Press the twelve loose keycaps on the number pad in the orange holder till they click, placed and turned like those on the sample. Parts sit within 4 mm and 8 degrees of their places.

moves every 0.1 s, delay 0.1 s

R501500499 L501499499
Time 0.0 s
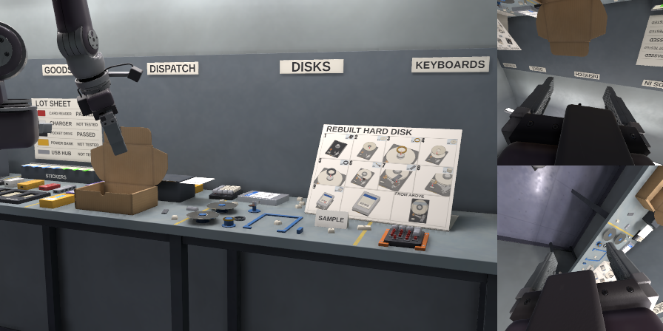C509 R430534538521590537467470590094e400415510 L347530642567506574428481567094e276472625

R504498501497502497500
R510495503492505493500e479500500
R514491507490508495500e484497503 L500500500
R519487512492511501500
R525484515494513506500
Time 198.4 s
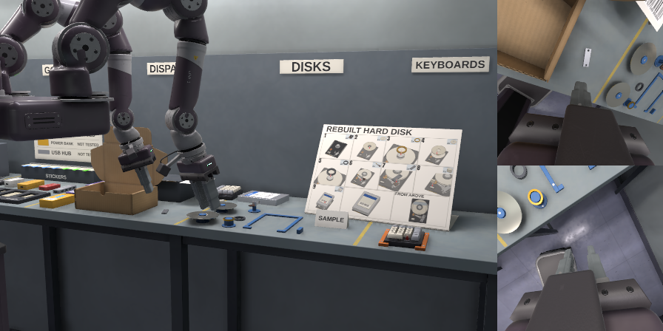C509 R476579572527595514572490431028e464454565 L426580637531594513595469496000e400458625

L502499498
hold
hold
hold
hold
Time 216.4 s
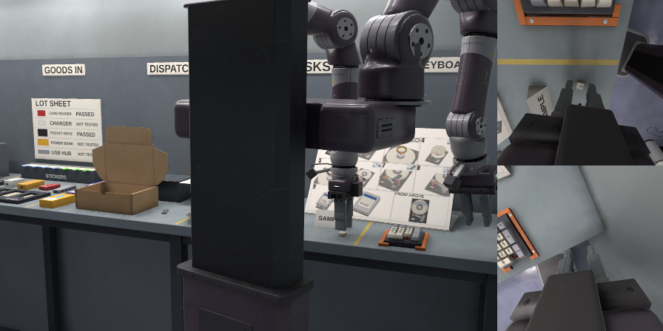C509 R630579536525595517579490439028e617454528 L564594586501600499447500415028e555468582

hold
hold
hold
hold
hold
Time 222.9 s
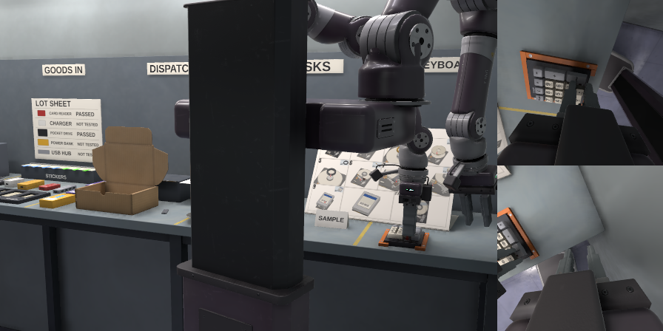C509 R630579536525595517579490439028e617454528 L600591563499600500463500407017e565475559

L499504500
R499499500 L499499500
hold
hold
hold
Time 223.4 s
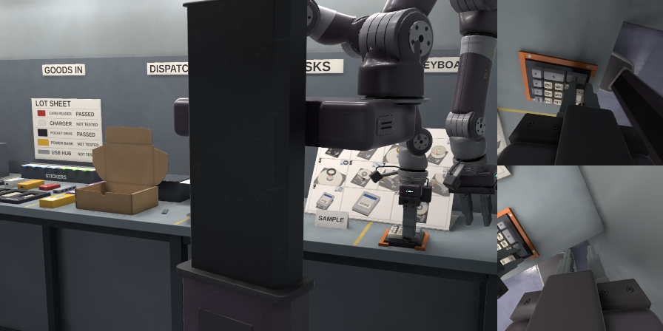C509 R630579536525595517579490439028e617454528 L600592563499600500463500407017e566475559

hold
hold
L498500500500500500510
L498500500500500500504
hold
hold
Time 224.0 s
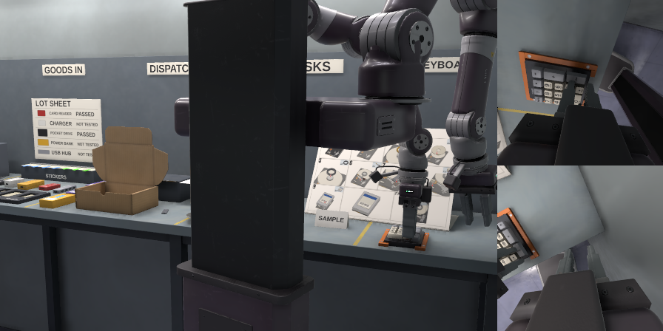C509 R630579536525595517579490439028e617454528 L600592563500600500463500407021e566475559

hold
L499498500
L499497500
L499495500
L499492499
L499492499
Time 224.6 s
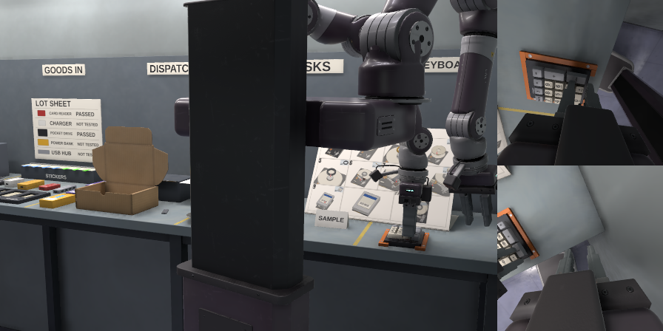C509 R630579536525595517579490439028e617454528 L600591563499600500463500407021e566474559

hold
L498499500
hold
L499499500500500500479
L499499500
hold
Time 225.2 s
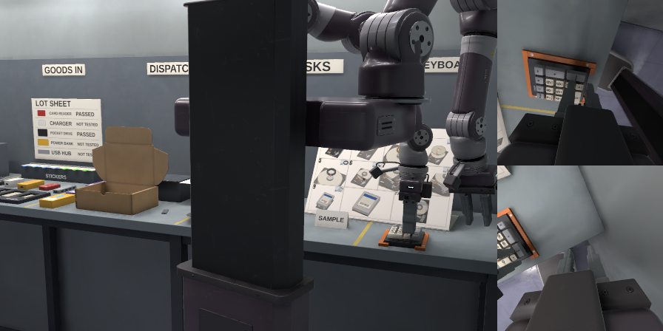C509 R630579536525595517579490439028e617454528 L600589563499600500463500407013e566472559

hold
hold
L499501500
L499504500
L498507500
L499510500
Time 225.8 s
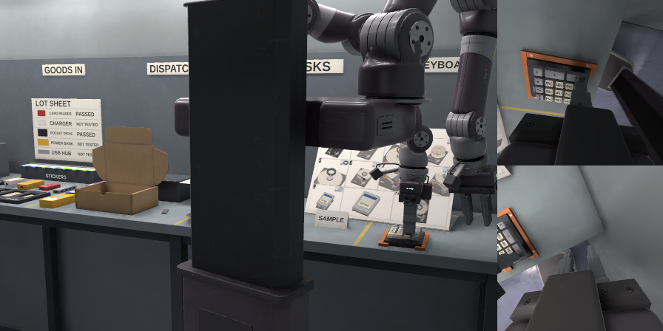C509 R630579536525595517579490439028e617454528 L600591563499600500463500407000e566473559

L499510500
L498511500
L498512500
L498514500
hold
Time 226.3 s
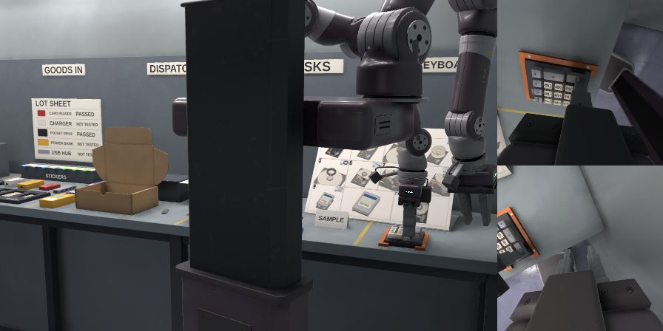C509 R629579535525595517579490439028e617454528 L600592563500600500463500407000e567476559

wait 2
L498504500
L497493500500500499500
L489481503501500492500
L480471506502500484540
Re501500500 L474475507503500485540e478468503
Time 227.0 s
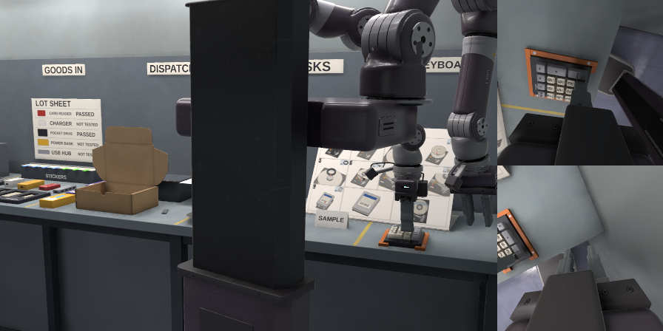C509 R631579536525595517579491439028e617454527 L598588564508600501463504407000e565470559

L473485506503500489540
L475492506502500492540
L476487507502500493539
L476471508503500494500
L476460507502500495500
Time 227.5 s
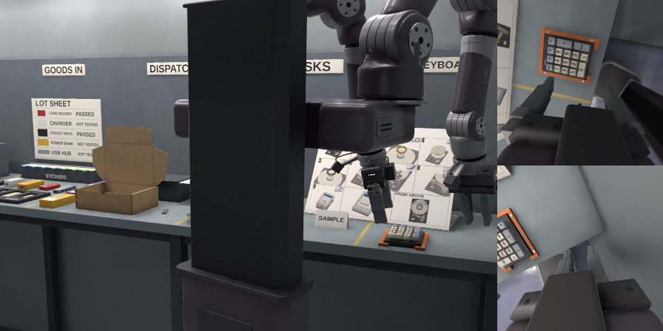C509 R630579536525595517579490439028e617454528 L585579568527596505465515408094e554458561

L477466506502500497500
L482479504501500498500
L491491502
L497498501
hold
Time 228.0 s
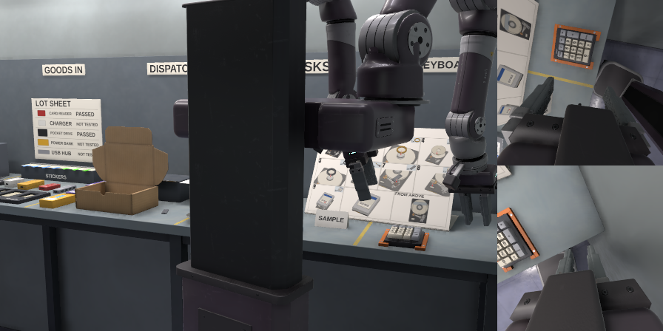C509 R630579536525595517579490439028e617454528 L576566570532594507466519408094e545444563

hold
hold
hold
hold
R499499500500500500540 L499499500
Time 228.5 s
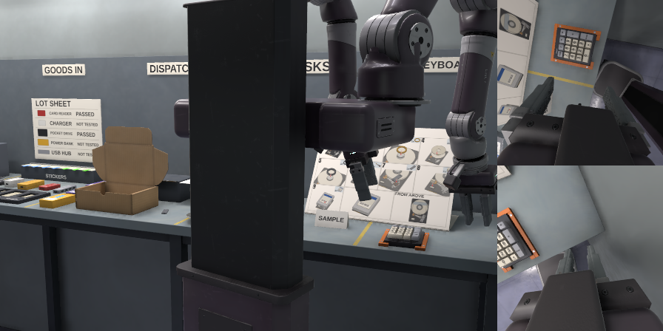C509 R630579536525595517579490439028e617454528 L577566570532595507466519408094e545445563

R499499500500500500540
R499499499500500500540
R498499499500500500527
hold
hold
